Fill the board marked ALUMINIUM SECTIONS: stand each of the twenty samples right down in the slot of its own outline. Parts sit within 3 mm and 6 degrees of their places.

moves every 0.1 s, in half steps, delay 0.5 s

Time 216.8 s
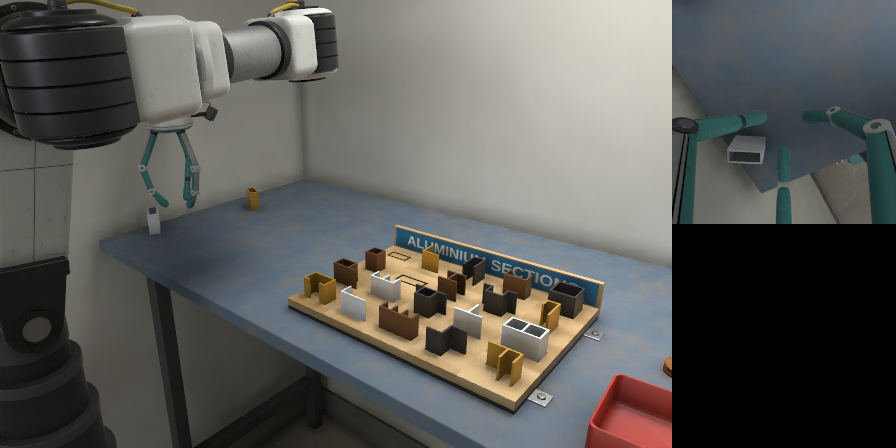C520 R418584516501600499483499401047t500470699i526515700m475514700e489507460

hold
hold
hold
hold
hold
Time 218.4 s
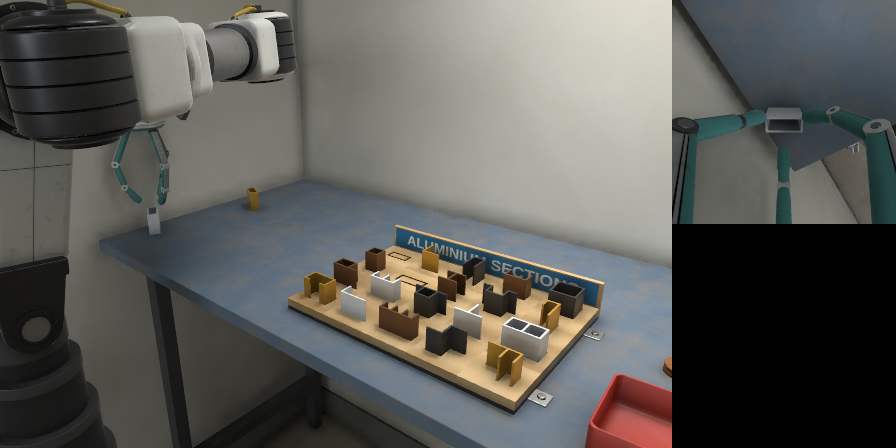C520 R404585524500600499478499402047t500470699i526515700m475514700e473508467

R500528497
R499518499
hold
R499502499
hold
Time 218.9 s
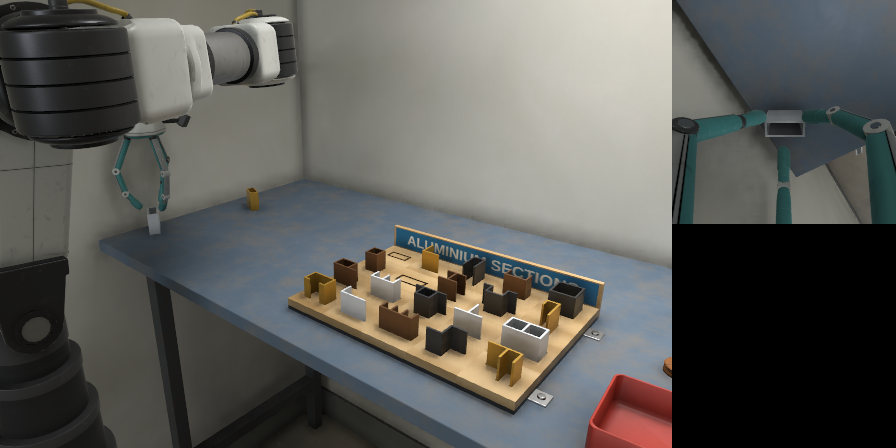C520 R404589524500600500478500403047t500470699i526515700m475514700e473510467

hold
hold
Rt500506500i495497500m505497500
Rt500511500i490494500m510495500
Rt500502499i497498499m503499499
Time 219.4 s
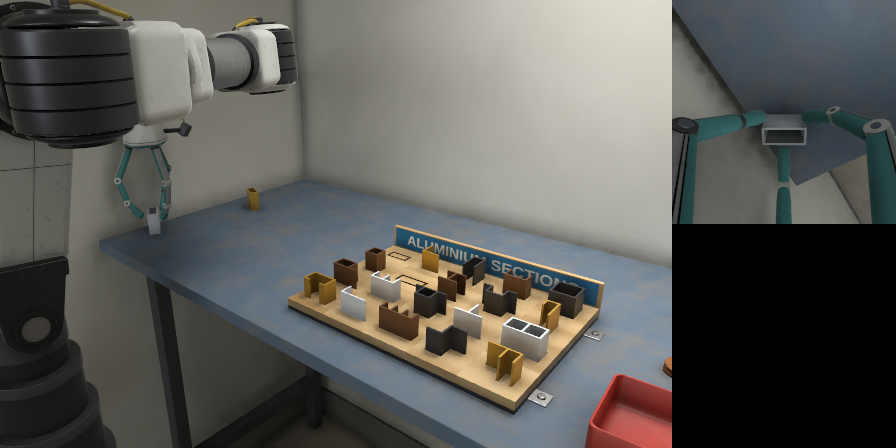C520 R404593524500600500478500403047t500470699i526515700m475514700e473512467

Rt500506498i491495497m509495497
Rt500508497i489494496m511493496
hold
Rt500505499i493498498m511494497
Ri495501499
hold
Ri494502499m511493497
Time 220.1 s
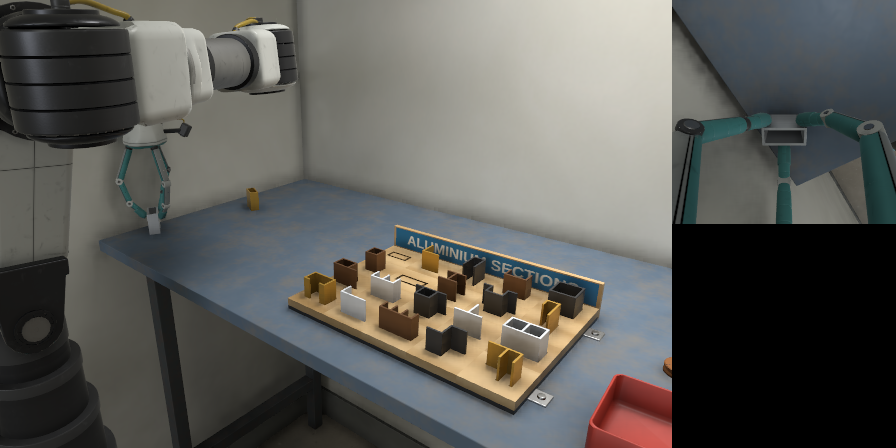C520 R404593524500600500478500403031t500477698i519510699m481511699e473512467

hold
hold
R499488499
R500476497
R507454493i493502499
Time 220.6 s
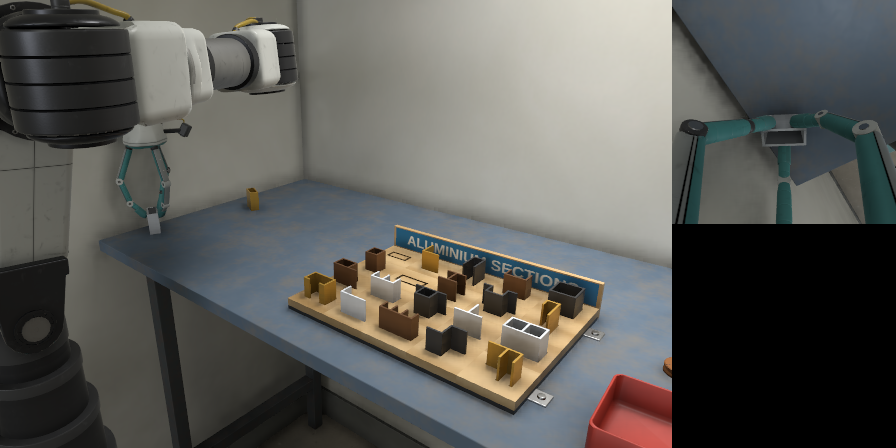C520 R404593524500600500478500403024t500482698i515506697m482511699e473512467

R519436487500498500500
R538428476500496500500
R561436462500492500500i495498499m511494497
R588454447500490500500
R612474435499488501500i495498498
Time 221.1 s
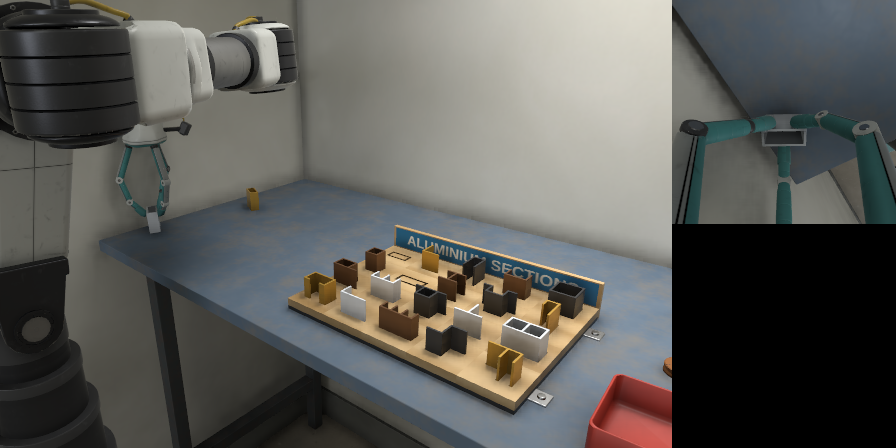C520 R404592524500600500478500403024t500483698i514507697m481511699e473512467

R628488425497486500500i494500498
R635494421497486500500
R635498418499484499500i494501499
R637498419500484500500m510493497
R637498419499484501500
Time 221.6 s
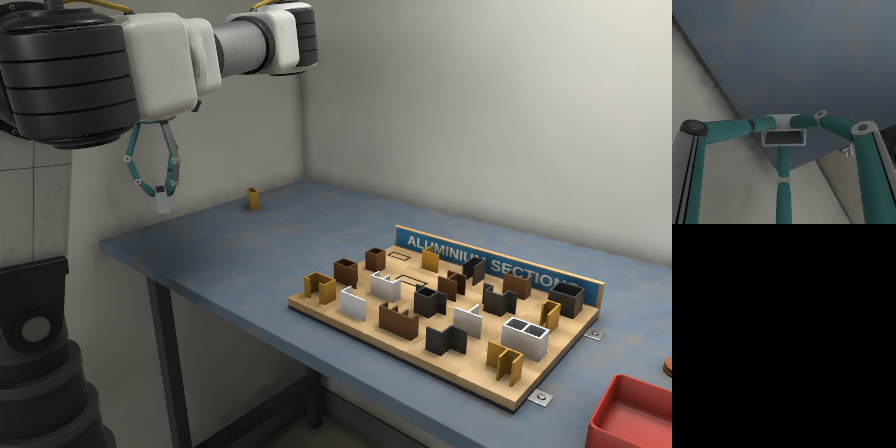C520 R414579518500600501481501402024t500483698i514506698m481511699e484504462

R637498419497484500500i494501499
R637498419497486500500e586500374
R635498421499486499500e575500371
R635498421499486499500e568500361
R635498421499484499500i494502498e557504361
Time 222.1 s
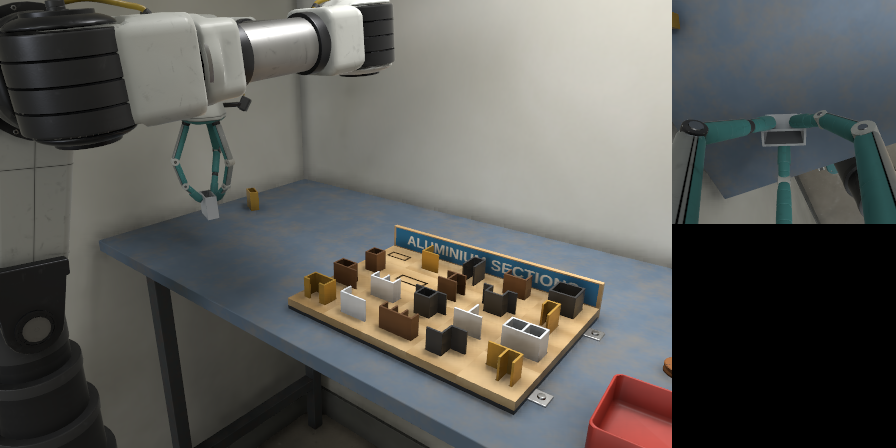C520 R443578501499600501493501400023t500483698i514505698m481511699e511504443

R635498421497484500500e547506359
R635498421497484500500e537508360
R637498422497484500500i495499499e527508362
R635498421499484499500e517510369
R634498422499486499500e508506374
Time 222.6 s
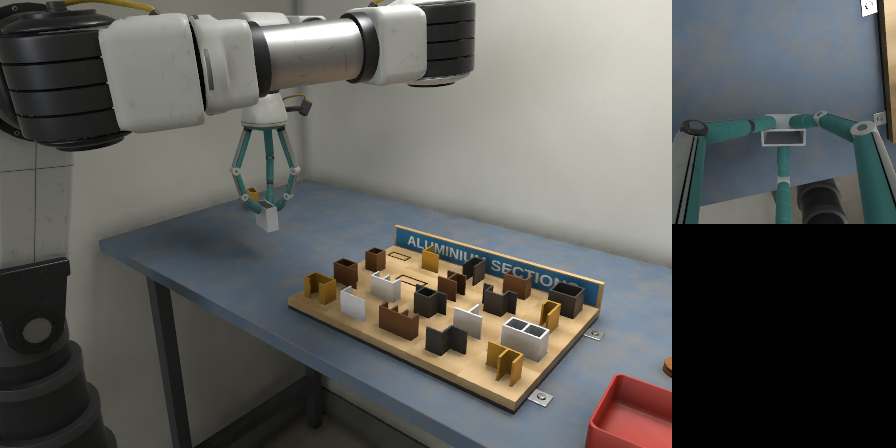C520 R473578483499600500504500400023t500483698i514506698m481510700e530504414

R631498425499486499500m511494496
R618498432499486499500
R600500442499488499500
R574506455499492499500m510494497
R551514469499494499500
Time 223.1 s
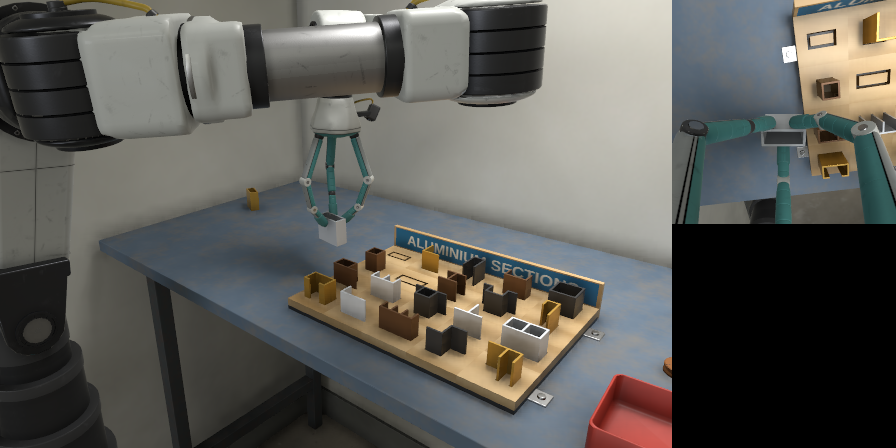C520 R503578466498600499516500401023t500483698i513506698m481510700e537506384

R528518483
R511518494
R501510499
hold
hold
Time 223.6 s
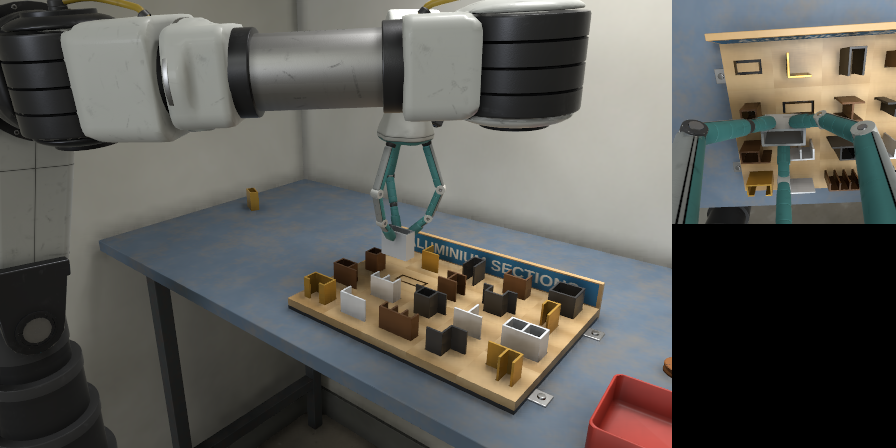C520 R528579451498600499525499403023t500483698i514505698m481511699e537507364

Ri494501499
Rm510493497
Ri494501498
hold
R496496501
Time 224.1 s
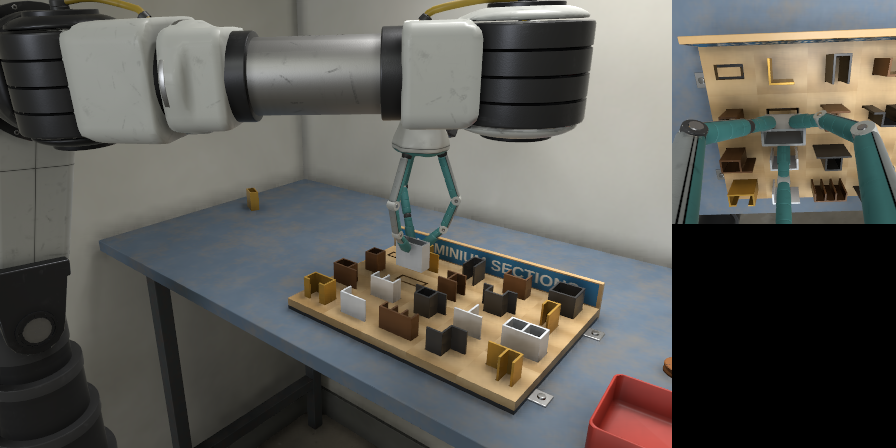C520 R532582449498600498526499404023t500483698i514505698m481511699e536509361

hold
R494496503
hold
hold
hold
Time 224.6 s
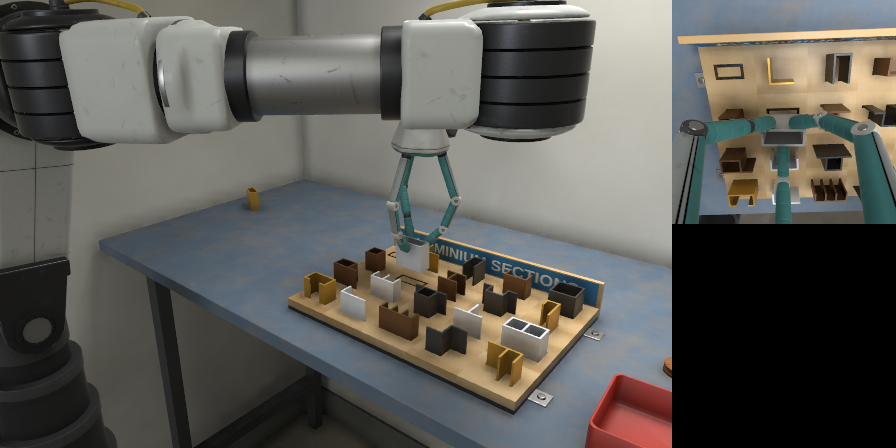C520 R532582449498600498526499404023t500483698i513506697m480510700e536509361

R499508499500496503500
R500518500497494506500
R501524499497494506500
R500524500499496504500
R499520501499498501500
R497516500
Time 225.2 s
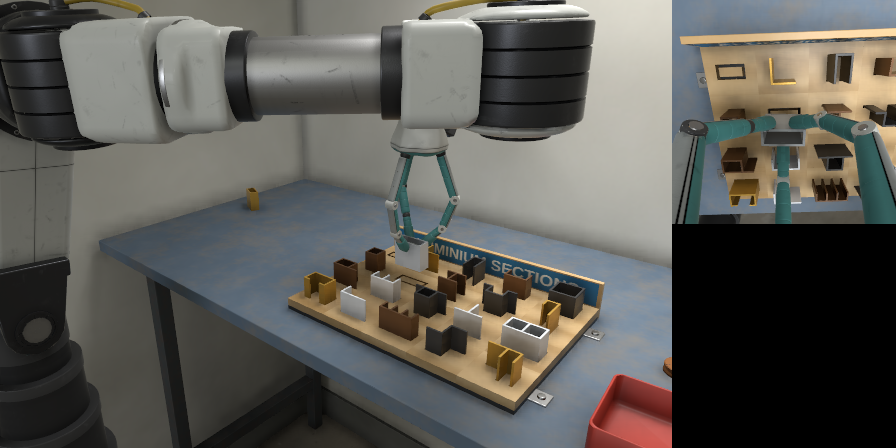C520 R532582449499600498526499404023t500483698i513506697m480510700e537509362

R497512500
R497510500
R497510500
R497510500
R497510500
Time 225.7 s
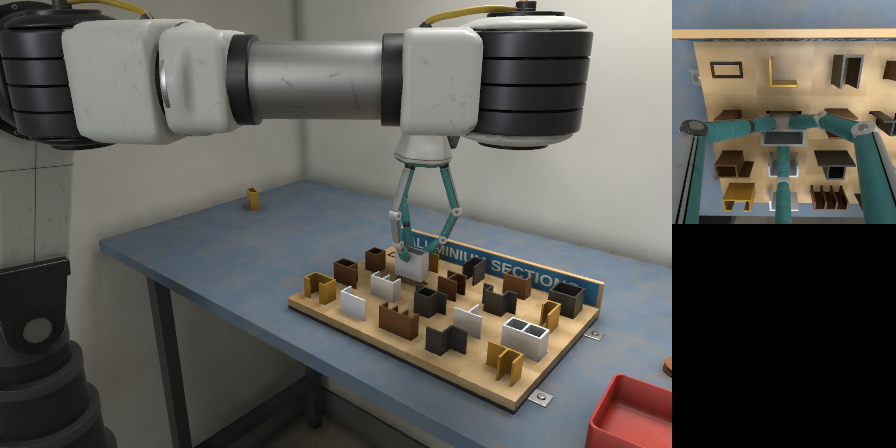C520 R532587449495600497530498405023t500483698i513506697m480510700e537511362

R497510500
hold
R497504500
hold
hold
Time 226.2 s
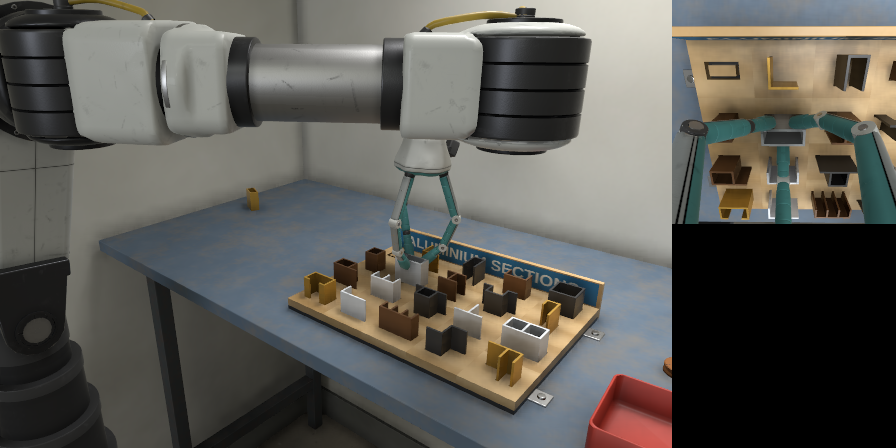C520 R532590449495600496530498405023t500483698i513506697m480510700e537512363

hold
R497500500t500502500i497501500m505497499
Rt500500501i500500501m500500501
Rt500499500i501501500m499500500
R497500500t500498499i501501499m499501499
